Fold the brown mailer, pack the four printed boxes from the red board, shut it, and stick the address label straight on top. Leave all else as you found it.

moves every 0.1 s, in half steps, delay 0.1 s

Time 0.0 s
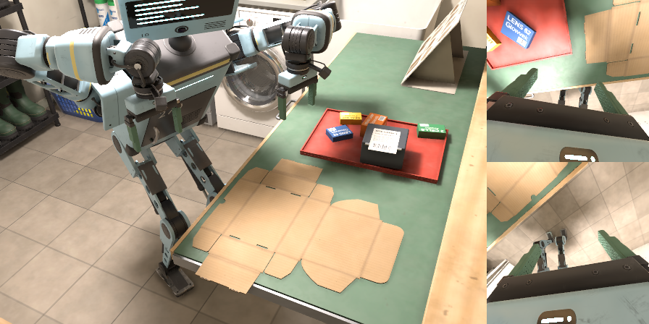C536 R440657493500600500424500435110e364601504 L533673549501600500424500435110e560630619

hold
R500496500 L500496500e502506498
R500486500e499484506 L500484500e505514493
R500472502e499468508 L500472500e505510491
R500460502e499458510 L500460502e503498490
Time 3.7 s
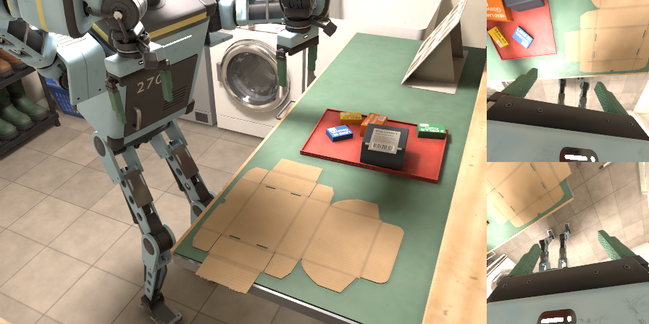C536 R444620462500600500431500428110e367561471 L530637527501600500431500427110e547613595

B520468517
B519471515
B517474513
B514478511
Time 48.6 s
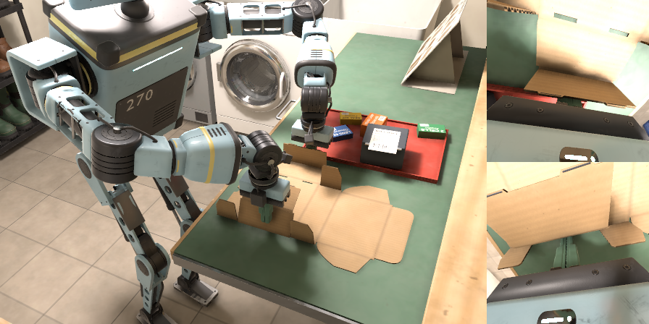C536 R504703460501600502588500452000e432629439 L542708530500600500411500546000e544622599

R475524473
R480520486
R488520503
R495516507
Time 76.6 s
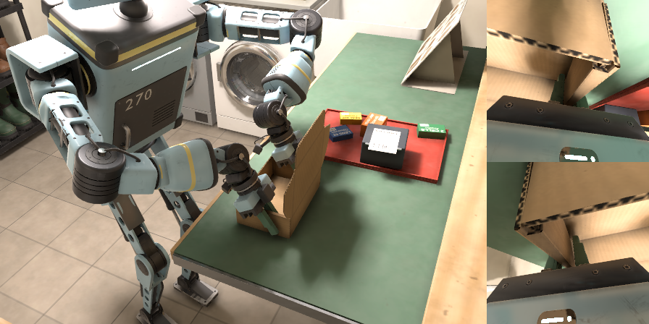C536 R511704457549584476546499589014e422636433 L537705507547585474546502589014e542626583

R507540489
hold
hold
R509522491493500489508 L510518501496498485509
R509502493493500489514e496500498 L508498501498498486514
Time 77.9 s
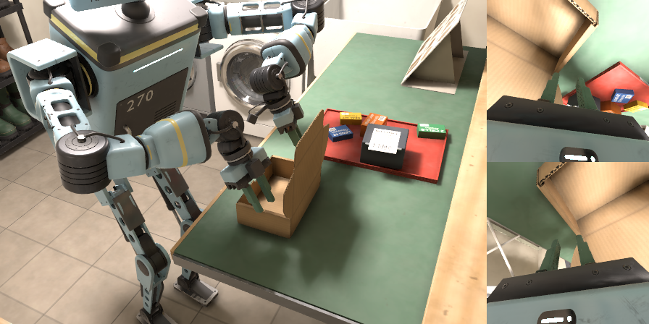C536 R503681455538590476577485563032e417626429 L533681516541590484502517599034e543616592

R474478481525558497500e483494492 L500478534484440520500
R474478481525556497500e483496492 L500478534484440520504
R474480481525556497500 L500476532484440518500
R474480483527558497503 L500476530484440518503
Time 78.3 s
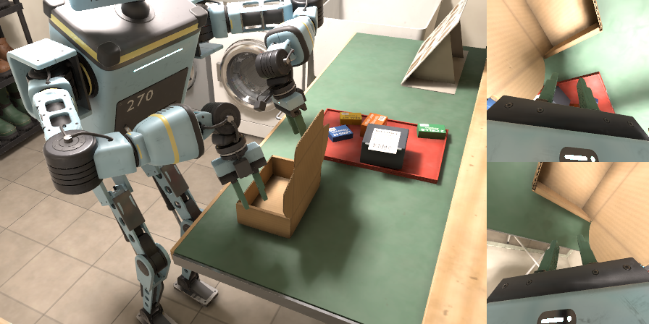C536 R497676451530593479594474520036e413624427 L533675523533594488455526585038e544616600

R472478481527558497500 L502474532484440518500
R468476480526556499504 L504474533484440518505e497492544
R460474479530552500500 L506470535484440516500
R448472480534548500507 L508466535484438514509
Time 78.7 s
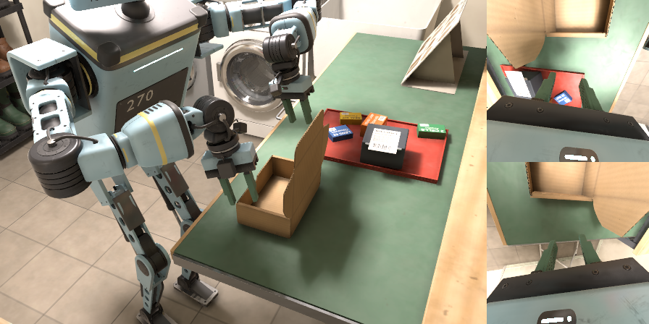C536 R490670447524596487593473474043e406624424 L534668531526596489419527552046e543614610

R430474478538534502500 L512462538486438512500
R414474478542516503508 L515456540488438513511
R408474479542504503500e397500486 L519452541489438511500
R406474479540498505507 L521450543489436509511
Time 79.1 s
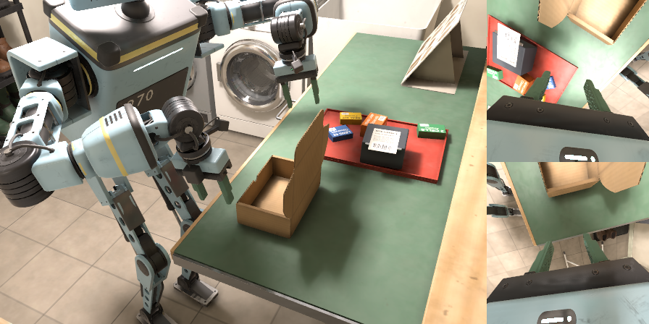C536 R470662441522596516587488452064e386625420 L538657541522597490402522500073e541613620

R406474481540494503500 L523450545491436509500
R411476483538494502500 L525450545491436509511
R445486487524496503500e457500503 L523448543491436509500e486484537
R482496496 L523448543491438509511e484486532
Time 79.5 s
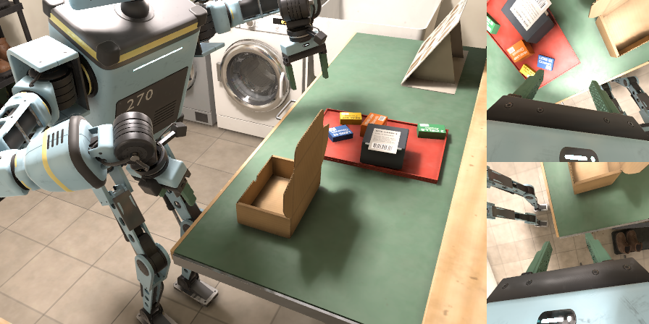C536 R455658438520591537588500453065e369625420 L543645551519598492414513451095e538610628

R500502500502498500500 L525450543491438509500e486492531
L523450543489436509511e484490532
R500502500 L521448543489436509500
L519450541491442509500
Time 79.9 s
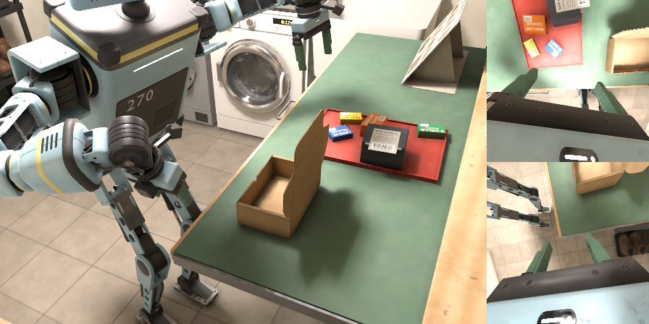C536 R455658438520590538589500454065e369625420 L547635559516598492441503419110e535608635

L513470524495466505500
R500502500 L505492509500488502500
hold
L500502498
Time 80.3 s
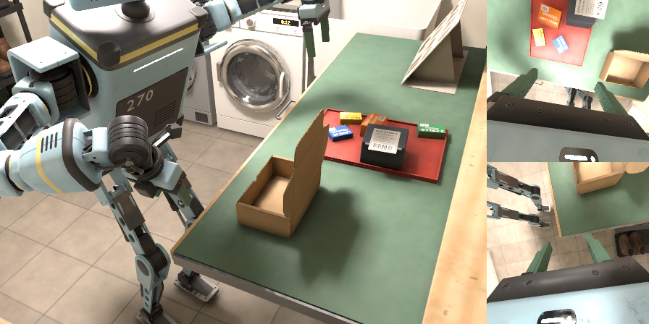C536 R455658439520590538589500454065e369625420 L549631562515599492455500411110e534607637

hold
hold
B501500500
B507505500
B518512501
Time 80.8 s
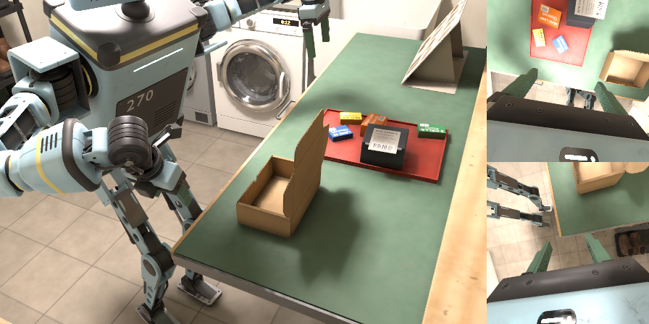C536 R456658438520590538589500454065e371625420 L550631562515599492455500411110e535607637

B530520502
B539526502
B543529502
B543529502
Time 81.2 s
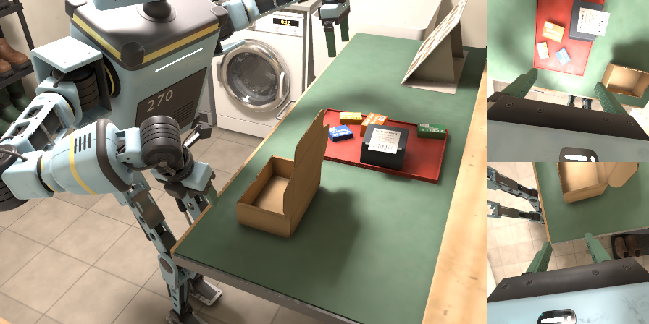C536 R476658437519590538589500454065e390625418 L569632561515599492455500411110e554607635

B537525502
B528519502
B516511501
hold
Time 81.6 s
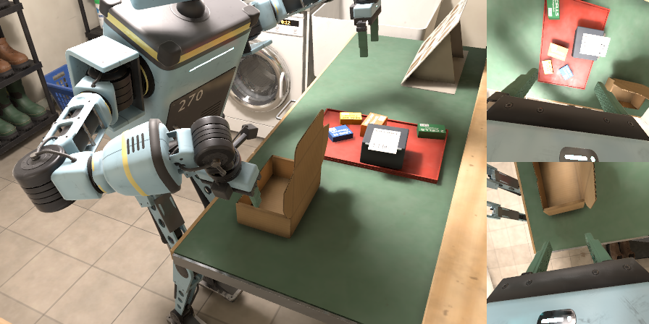C536 R493658435519591538589501455065e407625416 L586632560514599492456500410110e569607635

hold
hold
hold
hold
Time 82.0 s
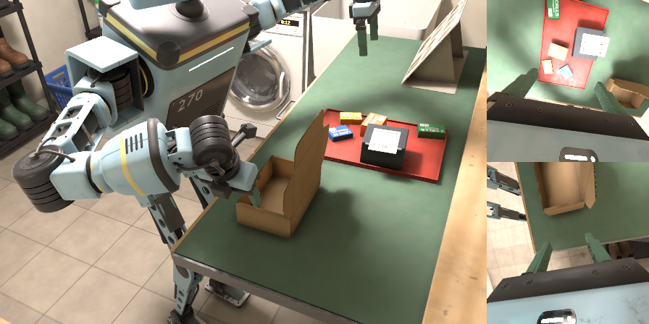C536 R491658435519590538589500455065e406625416 L584631560515599492455500410110e568607635

hold
hold
hold
hold
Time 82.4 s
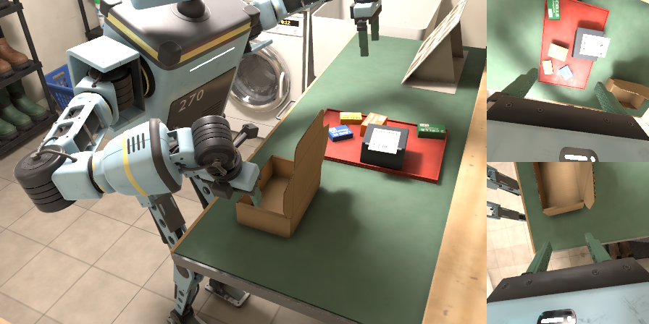C536 R491658435519590538589500455065e406625416 L584631560515599492455500410110e568607634

hold
L500540518498528500495
L498578538496554498491
L496592548494562497500
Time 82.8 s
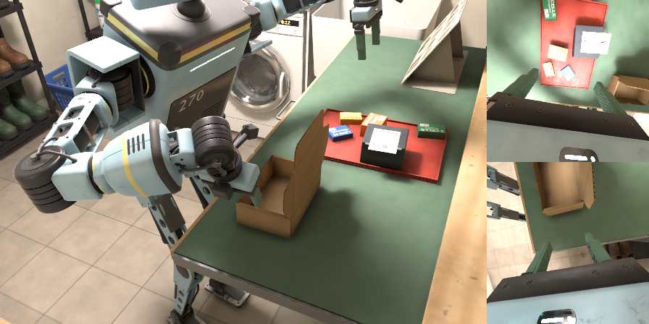C536 R491658435519590538589500455065e406625416 L584643565513598487434499425101e565612642

L495590546494564497495
L495590544494564497500
L495592544494564499496
L495592544494564499500
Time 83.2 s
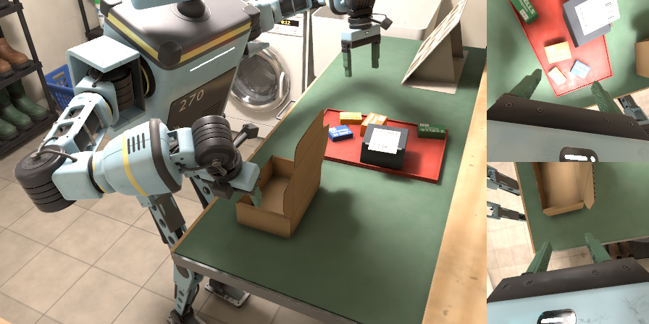C536 R491658435519590538589500455065e406625416 L583660574507598479409498460092e554620657

L495592546494566497495
L495590546495566495500
L495584542496560496500e469512525
L497552528498536498500
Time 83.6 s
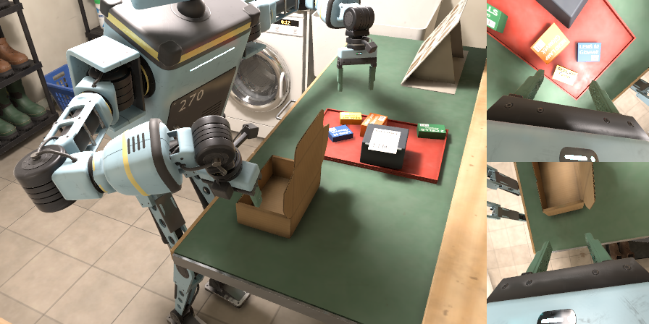C536 R491659435519590538589500455065e406626416 L582682585497597475401500510087e545623664

L499516510498512500500
hold
hold
hold
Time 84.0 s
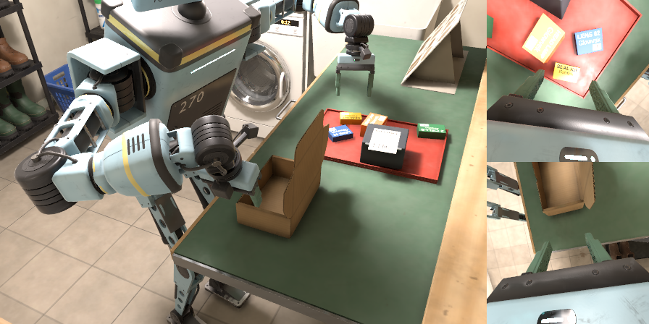C536 R491658435519590538589500455065e406626416 L582682585497596474401500513087e544623665

hold
L500534500
L500568502502502500500
L500582504
L500578502
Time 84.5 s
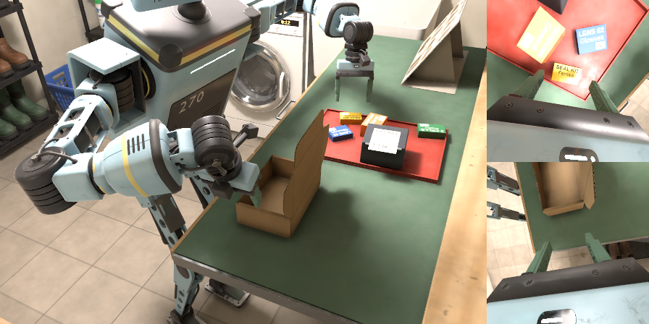C536 R491658435519590538589500455065e406626416 L582692585496597475401500514087e546624664

L500558502
L500536500
L500518500
hold
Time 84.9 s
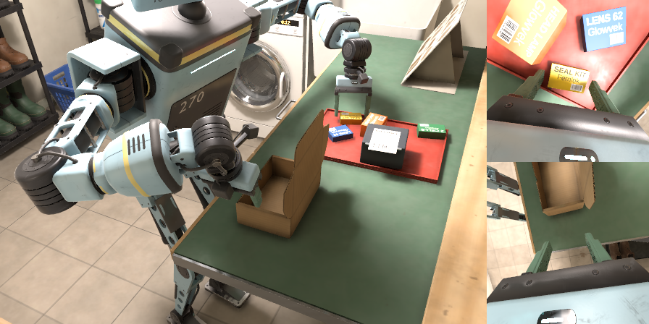C536 R491658435519590538589500455065e406626416 L582703586496597475401500514087e548624662

hold
L500500500500500500470
hold
hold
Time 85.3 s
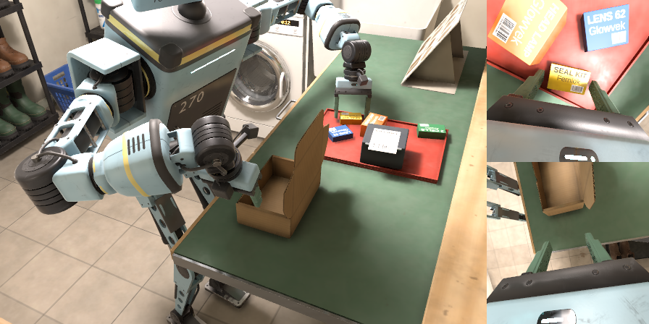C536 R491658435519590538589500455065e406626416 L582704586497597475401500514073e548624662

hold
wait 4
L500498502
hold
hold
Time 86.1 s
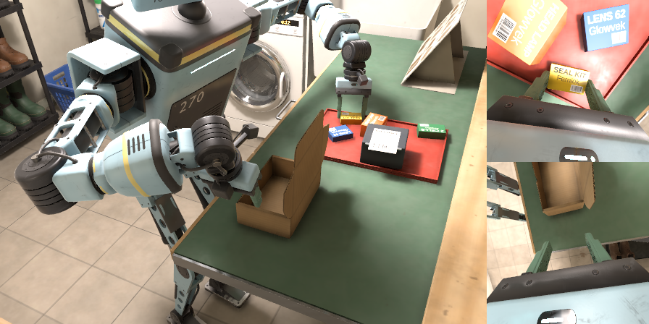C536 R491658435519590538589500455065e406626416 L582703586496597475401500514067e547624662

hold
L498466500
L498430498
L496408496500498500500
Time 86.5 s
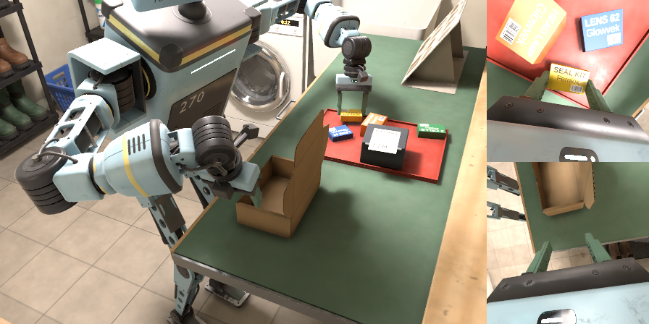C536 R491658435519590538589500455065e406626416 L581693586497597475401500513067e546623664

L489402487500494500500
L470426462500478500500
L449458436502464502500
L439486420505456509500
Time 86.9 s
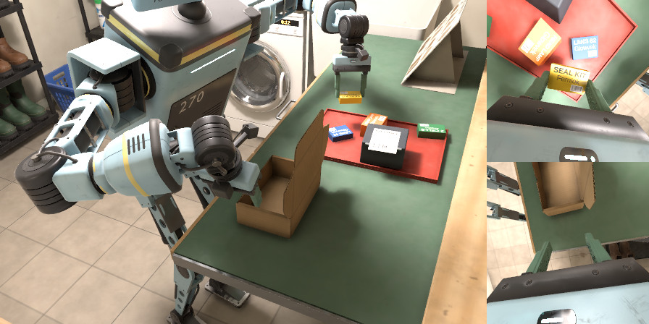C536 R491658436519590538589500455065e406626416 L574680576501597475400499493067e547623663

L433500416510452517500
L433504416514452518500
L435504418518454514500e585506393
L435504418523454511500e585500373
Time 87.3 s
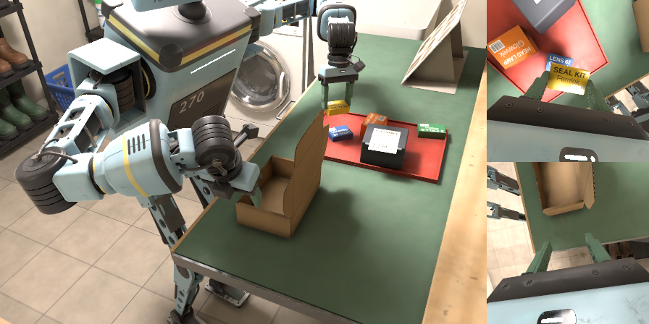C536 R491658436519591538589500455065e406626416 L561680559497599484408491462067e564625644

L435504418524454505500e576498354
L436506414517456494500e562502350
L440502412508460485500e542500350
L444504411498468482500e525502354
